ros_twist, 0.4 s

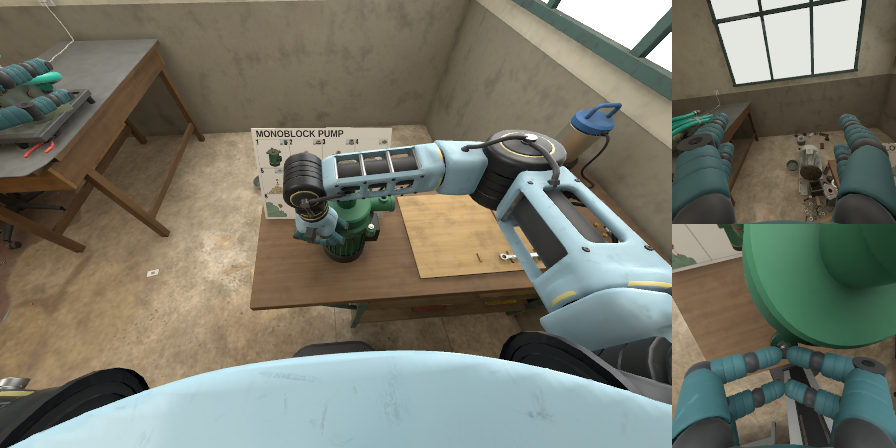R 390 8 193, 9 -9 -99, -28 -96 6, 3, tips 19 -9 110, 19 10 110, -19 7 109, -19 -7 109. L 477 426 527, 100 4 -7, 3 -99 -14, 112, tips 19 66 131, 19 -66 131, -19 -66 131, -19 66 131. Base. Camera 122 -3 675, 53 -4 -84, -8 -100 0

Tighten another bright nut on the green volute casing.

right_twist: {linear: {x: 0.009, y: 0.017, z: 0.000}, angular: {x: 0.09, y: -0.09, z: -1.07}}
right_gripper: {position: 0.000}
right_thumb: {thumb_x: 0.000, thumb_y: 0.035, thumb_z: -0.040}
right_index: {index_x: 0.000, index_y: -0.052, index_z: -0.065}
right_middle: {middle_x: 0.000, middle_y: -0.054, middle_z: -0.059}
right_ring: {ring_x: 0.000, ring_y: 0.053, ring_z: -0.059}
left_twist: {linear: {x: 0.000, y: 0.000, z: 0.000}, angular: {x: 0.00, y: 0.00, z: 0.00}}
left_gripper: {position: 0.112}
left_thumb: {thumb_x: 0.000, thumb_y: 0.000, thumb_z: 0.000}
left_index: {index_x: 0.000, index_y: 0.000, index_z: 0.000}
left_middle: {middle_x: 0.000, middle_y: 0.000, middle_z: 0.000}
left_ring: {ring_x: 0.000, ring_y: 0.000, ring_z: 0.000}
cmd_vel: {linear: {x: 0.000, y: 0.000}, angular: {z: 0.000}}
